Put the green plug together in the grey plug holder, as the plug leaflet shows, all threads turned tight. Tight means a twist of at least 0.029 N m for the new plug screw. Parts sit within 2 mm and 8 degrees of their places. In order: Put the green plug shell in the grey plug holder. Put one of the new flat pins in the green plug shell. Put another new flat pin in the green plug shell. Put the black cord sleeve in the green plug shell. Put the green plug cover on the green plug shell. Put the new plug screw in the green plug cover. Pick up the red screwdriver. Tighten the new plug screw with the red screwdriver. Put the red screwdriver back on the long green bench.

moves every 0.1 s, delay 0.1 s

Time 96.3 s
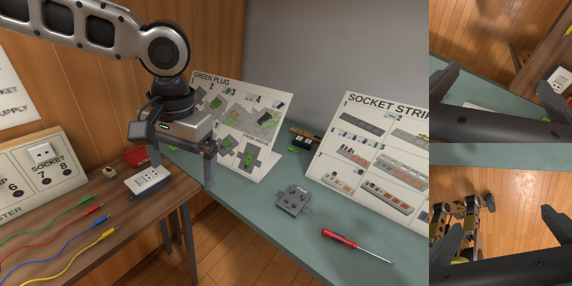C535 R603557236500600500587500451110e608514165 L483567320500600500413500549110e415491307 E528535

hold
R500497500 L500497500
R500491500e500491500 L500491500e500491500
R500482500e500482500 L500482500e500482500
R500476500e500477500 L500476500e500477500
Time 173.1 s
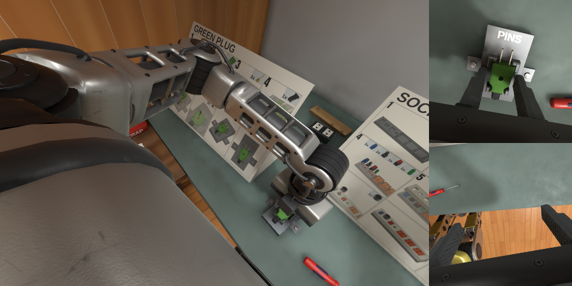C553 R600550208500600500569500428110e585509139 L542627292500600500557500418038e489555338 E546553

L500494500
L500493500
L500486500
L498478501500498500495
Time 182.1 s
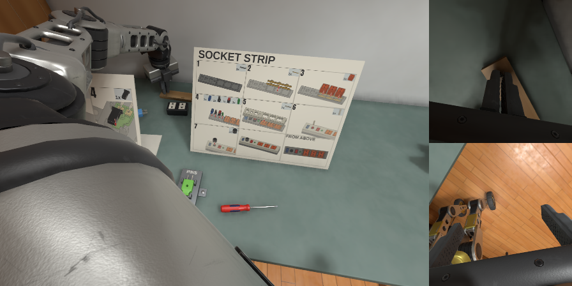C553 R600551208500600500569500428110e585509139 L451628413493599510581499559004e438545343 E546553

L500484500
L500480500
L501481500
L500488500
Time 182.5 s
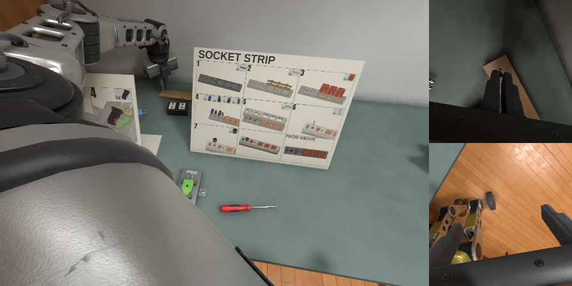C553 R600551208500600500569500428110e585509139 L450623413493599510581499559004e435542342 E546553

hold
hold
hold
L502493492499507500500
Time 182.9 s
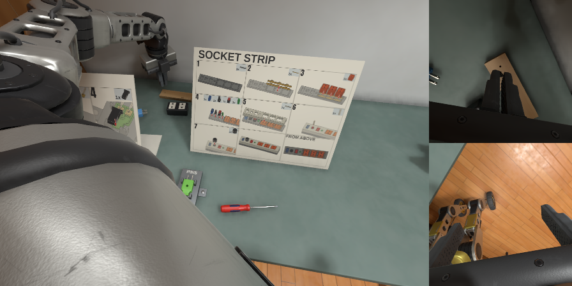C553 R600551208500600500569500428110e585509139 L450620412493599510581499559004e434540342 E546553

L503485481498515500500
L504476470497523500500
L507472462496528499500
L510470458496532499500
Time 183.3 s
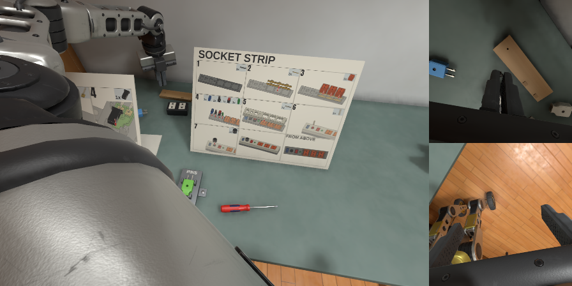C553 R600551208500600500569500428110e585509139 L452612403495599509593501537004e425536339 E546553

L513471457496535499500
L516473456496537498500
L518475455496538498500
L522477455497539497500
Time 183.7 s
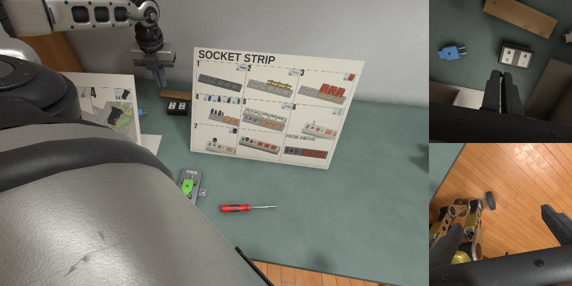C553 R600551208500600500569500428110e585509139 L458600385501600506599500486004e412529330 E546553

L525480456498539497500
L528484456499537496500
L530489456499535496500
L533494457499532496500e499503501
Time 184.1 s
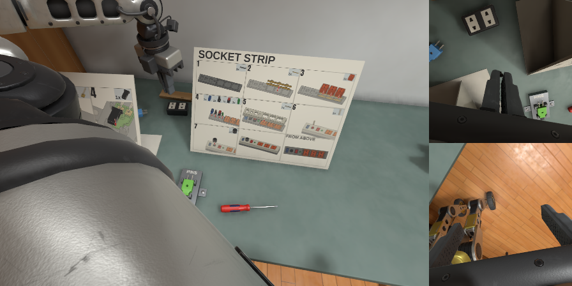C553 R600551208500600500569500428110e585509139 L468592366507600503577496436004e406525324 E546553

L535499458500528497500e504506505
L536503459500524497500
L535507459500520497500
L534510459500515498500
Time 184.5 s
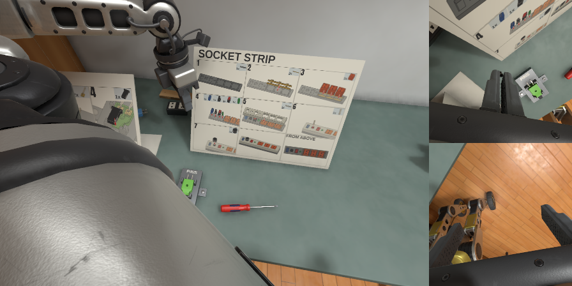C553 R600550208500600500569500428110e585509139 L483592348512599499546494411004e408527326 E546553

L533511459500511498500
L531512458499507499500
L529513458499504500500
L528514457500502500500e536514522
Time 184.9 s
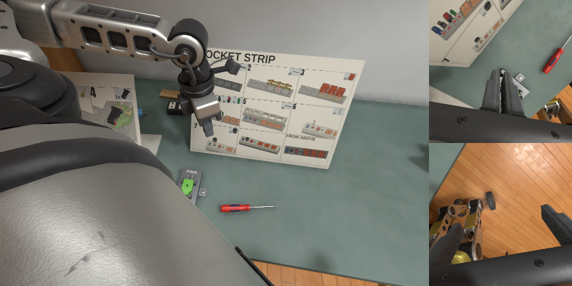C553 R600550208500600500569500428110e585509139 L496597329513599497532493405004e416531334 E546553

L528514457500502500500
L528513459
L526512461500501500500
L521509469500502499500
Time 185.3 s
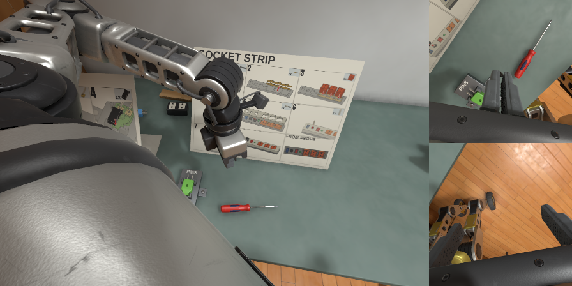C553 R600551208500600500569500428110e585509139 L508603311513599497530493405004e434538343 E546553

L514506478
L507503489
L502501496
hold
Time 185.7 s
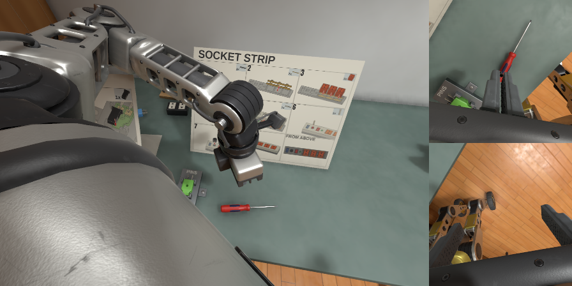C553 R600551208500600500569500428110e585509139 L513605303513599496528493404004e446544345 E546553

hold
B500500503
B500500513
B500500527
R500500501 B500500540
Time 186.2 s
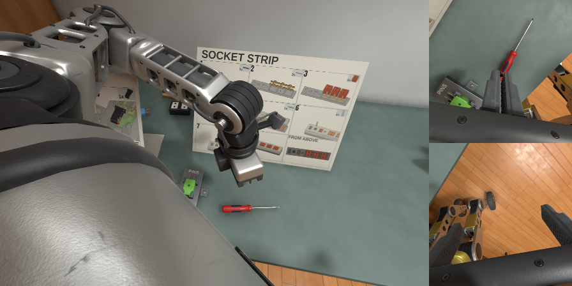C553 R600551208500600500569500428110e584509138 L513605303513599496528493404004e447545346 E546553

B500500552
R500500501 B500500562
B500500569
L499500501 B500500574
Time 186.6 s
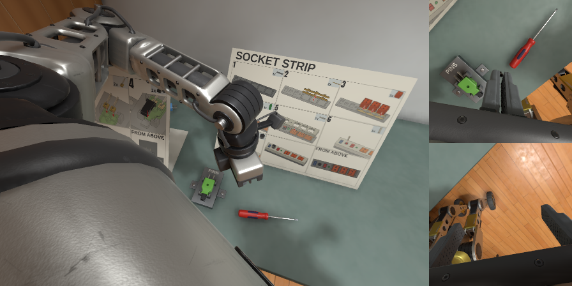C553 R600551209500600500569500428110e583509137 L513605303513599496528493404004e449545346 E546553

B500500576
B500500575
B500500570
B500500564
